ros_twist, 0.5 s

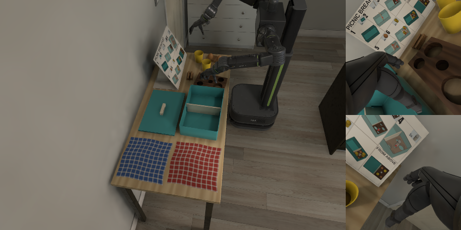R 566 58 188, 0 0 -100, 100 0 0, 81, tips 13 -10 103, 18 89 104, 3 90 105, -11 90 102, -24 88 86. L 422 503 126, 0 1 -100, -94 35 1, 81, tips 13 11 103, 20 -89 104, 5 -90 105, -8 -34 56, -18 -33 50. Base. Camera 341 1705 1229, 18 -61 -77, -98 -20 -7

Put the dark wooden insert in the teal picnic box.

right_twist: {linear: {x: 0.000, y: 0.000, z: 0.000}, angular: {x: 0.00, y: 0.00, z: 0.00}}
right_gripper: {position: 0.081}
right_thumb: {thumb_x: 0.000, thumb_y: 0.000, thumb_z: 0.000}
right_index: {index_x: 0.000, index_y: 0.000, index_z: 0.000}
right_middle: {middle_x: 0.000, middle_y: 0.000, middle_z: 0.000}
right_ring: {ring_x: 0.000, ring_y: 0.000, ring_z: 0.000}
right_little: {little_x: 0.000, little_y: 0.000, little_z: 0.000}
left_twist: {linear: {x: -0.009, y: -0.119, z: -0.052}, angular: {x: 0.00, y: 0.00, z: -0.11}}
left_gripper: {position: 0.081}
left_thumb: {thumb_x: 0.000, thumb_y: 0.000, thumb_z: 0.000}
left_index: {index_x: 0.000, index_y: 0.000, index_z: 0.000}
left_middle: {middle_x: 0.000, middle_y: 0.000, middle_z: 0.000}
left_ring: {ring_x: 0.000, ring_y: 0.000, ring_z: 0.000}
left_little: {little_x: 0.000, little_y: 0.000, little_z: 0.000}
cmd_vel: {linear: {x: 0.000, y: 0.000}, angular: {z: 0.000}}
